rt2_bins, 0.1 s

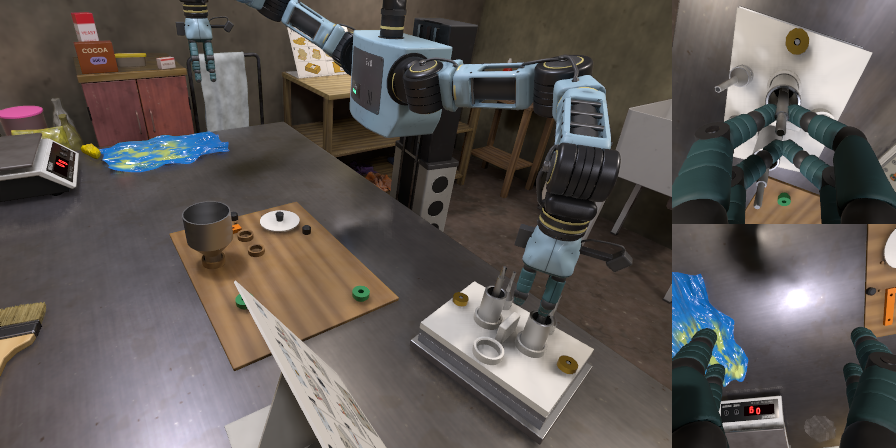R 525 -172 334, 0 0 -100, 0 100 0, 112, tips 19 -66 131, 19 66 131, -19 66 131, -19 -66 131. L 124 705 155, -3 0 -100, 79 61 -2, 3, tips 18 8 130, 19 -11 131, -19 -6 130, -19 4 130. Base. Camera 587 1038 578, -31 -79 -53, -94 34 4

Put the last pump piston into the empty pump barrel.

0 128 128 128 128 128 128 0 128 128 128 128 128 128 128 128 128 128 128 128 128 128 131 128 128 128 255 128 128 128 128 128 128 128 128 128 128 128 128 128 128 128
